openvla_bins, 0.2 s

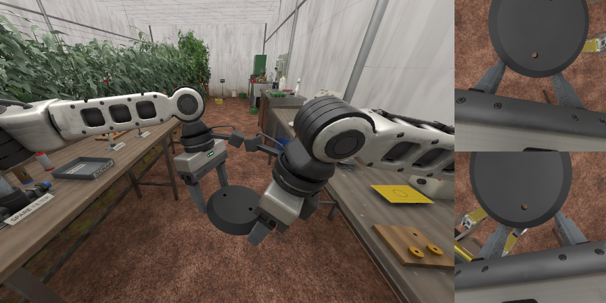R 71 136 297, -21 78 60, 56 -40 72, 74. L -31 102 356, 21 92 34, -55 40 -74, 75. Base. Camera 459, 0 -88 -48

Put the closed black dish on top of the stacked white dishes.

128 128 128 128 128 128 170 128 128 128 128 128 128 170 136 128 128
